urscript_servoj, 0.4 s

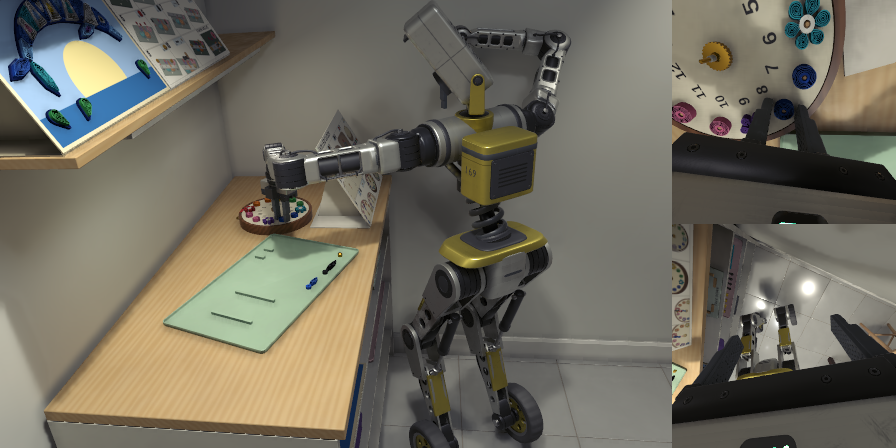R joints 138 46 -108 109 -54 97 -120, 359 -185 301, 0 0 -100, 0 -100 0, 110. L joints 82 83 -90 98 -92 82 -50, 384 464 43, 0 0 -100, -90 -43 0, 29. Torso joints 389. Base. Camera -1227 981 823, 82 -36 -44, -43 -90 -7
servoj([2.4109, 0.8004, -1.8810, 1.8975, -0.9351, 1.6932, -2.0966]) # right
rq_move(0) # right
servoj([1.4269, 1.4548, -1.5785, 1.7049, -1.6065, 1.4269, -0.8708]) # left
rq_move(188) # left
set_torso([0.389])
set_base([0.000, 0.000, 0.0000])

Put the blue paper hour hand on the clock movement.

servoj([1.4587, 1.4748, -1.5433, 1.7260, -1.5935, 1.4918, -0.8628]) # left
rq_move(206) # left
